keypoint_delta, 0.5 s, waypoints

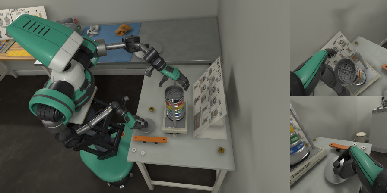R -171 1081 674, 77 63 4, 15 -13 -98, 10, tips 15 29 124, 16 64 125, 7 44 65, -10 41 58, -21 40 52. L 24 813 720, 1 100 -3, -95 2 32, 96, tips 15 24 116, 21 -118 117, 4 -118 118, -13 -119 115, -27 -113 96. Base. Camera 1113, -12 76 64, 99 16 0

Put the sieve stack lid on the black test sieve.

R508405502501499499500501518t504524491i504476490m500501498r499501498l500501499 L509532648473484427464477406t500500500i500500500m500500500r500500500l499498498
